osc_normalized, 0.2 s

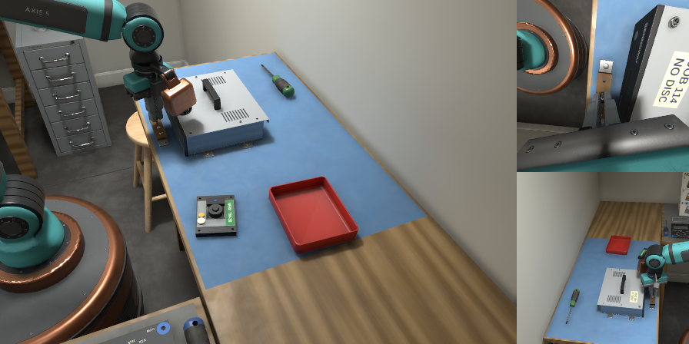R 445 -92 36, 0 0 -100, 98 19 0, 8. Camera 195 -957 633, 40 62 -67, 85 -52 3

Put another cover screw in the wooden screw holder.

[-0.002, -0.003, -0.025, 0.000, 0.000, 0.000, 1.00]
